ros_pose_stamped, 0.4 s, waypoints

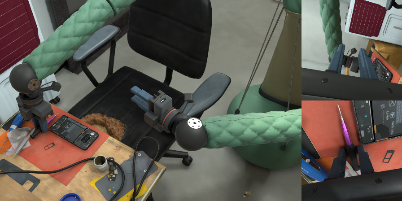R 1012 -656 17, 10 1 -100, 1 100 1, 24. L 843 -374 180, -19 -98 0, 0 0 -100, 28. Camera 1323 -9 817, -56 -37 -74, -54 84 -1
right_pose: {position: {x: 1.0117, y: -0.6558, z: 0.0166}, orientation: {x: 0.006, y: 0.999, z: 0.003, w: 0.049}}
right_gripper: {position: 0.0241}
left_pose: {position: {x: 0.8428, y: -0.3736, z: 0.1803}, orientation: {x: -0.066, y: -0.704, z: 0.704, w: 0.069}}
left_gripper: {position: 0.0282}

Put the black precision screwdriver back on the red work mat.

right_pose: {position: {x: 1.0108, y: -0.6556, z: 0.0256}, orientation: {x: 0.006, y: 0.999, z: 0.003, w: 0.049}}
right_gripper: {position: 0.0239}
left_pose: {position: {x: 0.8426, y: -0.3736, z: 0.1805}, orientation: {x: -0.067, y: -0.704, z: 0.704, w: 0.069}}
